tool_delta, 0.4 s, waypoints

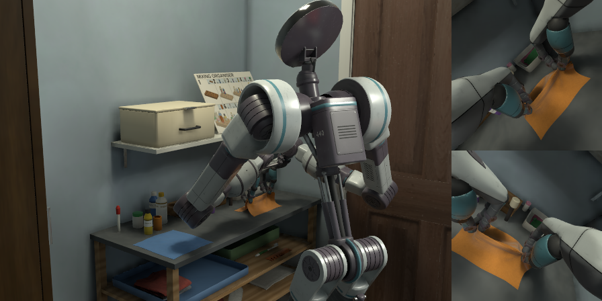R 205 645 2360, 1 100 0, -78 1 62, 0, tips 24 54 153, 30 74 153, 6 63 155. L 108 651 2246, -3 100 1, 48 3 -87, 0, tips 21 -49 154, 30 -66 156, 6 -65 155. Base. Camera 718, 0 19 98, 100 0 0

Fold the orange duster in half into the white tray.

R496505473498500508500t498512496i500497499m500494497 L502494473504498507500t502482494i499514495m500505497 B500500500
